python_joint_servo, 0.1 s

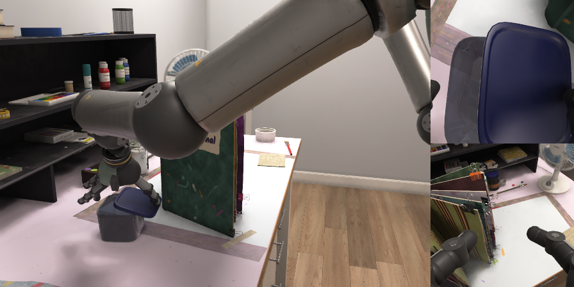R joints 28 -13 2 120 -78 -80 148, 637 -41 1193, 83 33 -44, 38 -93 1, 50, tips 0 -35 145, 23 102 129, 0 33 146, -23 102 129. L joints 34 44 -24 63 -59 -22 127, 668 414 847, 46 -21 -86, -52 -85 -7, 126, tips 0 74 145, 23 -101 131, 0 -72 147, -23 -101 131. Torso joints 818. Camera -225 664 1246, 84 -47 -28, -49 -87 0
right.servo_j([0.494, -0.232, 0.041, 2.091, -1.361, -1.401, 2.577])
right.gripper.move(0.050)
right.move_thumb(0.000, -0.035, 0.145)
right.move_index(0.023, 0.102, 0.129)
right.move_middle(0.000, 0.033, 0.146)
right.move_ring(-0.023, 0.102, 0.129)
left.servo_j([0.589, 0.760, -0.422, 1.093, -1.023, -0.392, 2.218])
left.gripper.move(0.126)
left.move_thumb(0.000, 0.074, 0.145)
left.move_index(0.023, -0.101, 0.131)
left.move_middle(0.000, -0.072, 0.147)
left.move_ring(-0.023, -0.101, 0.131)
torso.move(0.818)

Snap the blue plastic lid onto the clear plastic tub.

right.servo_j([0.493, -0.231, 0.040, 2.092, -1.361, -1.400, 2.577])
right.move_index(0.023, 0.102, 0.130)
right.move_ring(-0.023, 0.102, 0.130)
left.servo_j([0.592, 0.767, -0.414, 1.109, -1.042, -0.398, 2.234])
left.move_index(0.023, -0.103, 0.128)
left.move_middle(0.000, -0.073, 0.147)
left.move_ring(-0.023, -0.104, 0.129)
